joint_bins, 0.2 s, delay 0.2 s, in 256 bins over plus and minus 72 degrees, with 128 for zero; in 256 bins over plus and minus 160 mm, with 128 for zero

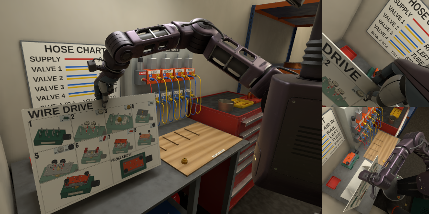R joints 123 7 -118 81 89 -74 92, 577 16 322, 0 0 -100, 94 -35 0, 0, tips 13 33 104, 19 44 105, 7 43 105, -9 35 47, -18 35 43. Torso joints 727. Base. Camera 155 430 497, 43 -85 -30, -88 -47 4

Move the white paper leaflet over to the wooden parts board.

131 132 128 138 127 129 129 0 128 128 128 128 128 128 128 128 128 128 128 128 128 128 128 129 128 128 128
